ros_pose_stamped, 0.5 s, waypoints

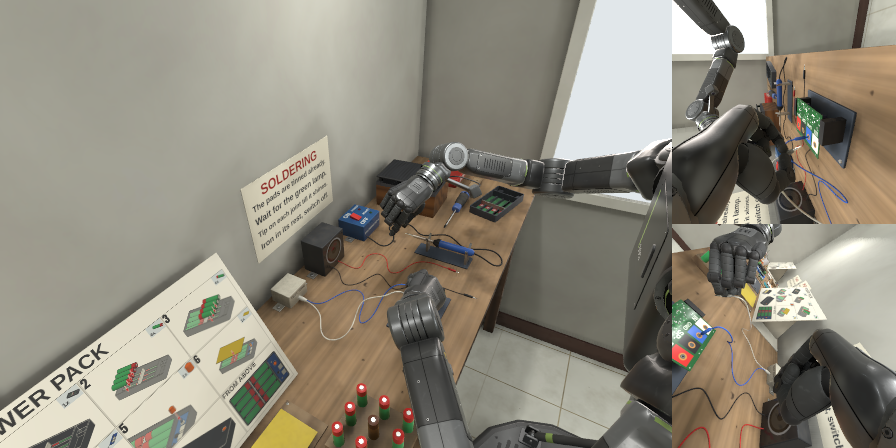R 526 -61 956, 38 34 -86, 2 93 37, 0, tips 25 44 80, 17 46 124, 6 44 75, -10 40 66, -22 39 60. L 422 78 900, 68 -33 -66, 39 92 -6, 0, tips 18 -37 106, 19 -52 108, 7 -45 63, -10 -43 57, -22 -41 51. Base. Camera 200 607 1487, 49 -67 -56, -83 -55 -7
right_pose: {position: {x: 0.5261, y: -0.0611, z: 0.9560}, orientation: {x: 0.045, y: 0.963, z: 0.185, w: 0.191}}
right_gripper: {position: 0.0000}
right_thumb: {thumb_x: 0.0247, thumb_y: 0.0436, thumb_z: 0.0803}
right_index: {index_x: 0.0175, index_y: 0.0459, index_z: 0.1238}
right_middle: {middle_x: 0.0058, middle_y: 0.0437, middle_z: 0.0745}
right_ring: {ring_x: -0.0102, ring_y: 0.0405, ring_z: 0.0660}
right_little: {little_x: -0.0219, little_y: 0.0393, little_z: 0.0600}
left_pose: {position: {x: 0.4218, y: 0.0780, z: 0.9000}, orientation: {x: 0.172, y: 0.894, z: -0.109, w: 0.399}}
left_gripper: {position: 0.0000}
left_thumb: {thumb_x: 0.0178, thumb_y: -0.0371, thumb_z: 0.1061}
left_index: {index_x: 0.0191, index_y: -0.0523, index_z: 0.1082}
left_middle: {middle_x: 0.0068, middle_y: -0.0451, middle_z: 0.0631}
left_ring: {ring_x: -0.0098, ring_y: -0.0426, ring_z: 0.0565}
left_little: {little_x: -0.0220, little_y: -0.0414, little_z: 0.0515}
base: {forward: 0.0000, left: 0.0000, turn_left: 0.000}

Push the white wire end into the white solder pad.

right_pose: {position: {x: 0.5257, y: -0.0617, z: 0.9561}, orientation: {x: 0.045, y: 0.963, z: 0.185, w: 0.191}}
right_thumb: {thumb_x: 0.0256, thumb_y: 0.0442, thumb_z: 0.0795}
right_index: {index_x: 0.0154, index_y: 0.0481, index_z: 0.1239}
right_middle: {middle_x: 0.0058, middle_y: 0.0439, middle_z: 0.0749}
right_ring: {ring_x: -0.0104, ring_y: 0.0397, ring_z: 0.0662}
right_little: {little_x: -0.0218, little_y: 0.0393, little_z: 0.0600}
left_pose: {position: {x: 0.4400, y: 0.0396, z: 0.8960}, orientation: {x: 0.207, y: 0.801, z: -0.143, w: 0.544}}
left_thumb: {thumb_x: 0.0193, thumb_y: -0.0471, thumb_z: 0.1001}
left_index: {index_x: 0.0210, index_y: -0.0429, index_z: 0.1018}
left_middle: {middle_x: 0.0068, middle_y: -0.0450, middle_z: 0.0643}
left_ring: {ring_x: -0.0099, ring_y: -0.0428, ring_z: 0.0563}
left_little: {little_x: -0.0216, little_y: -0.0412, little_z: 0.0519}
base: {forward: 0.0001, left: 0.0007, turn_left: 0.000}
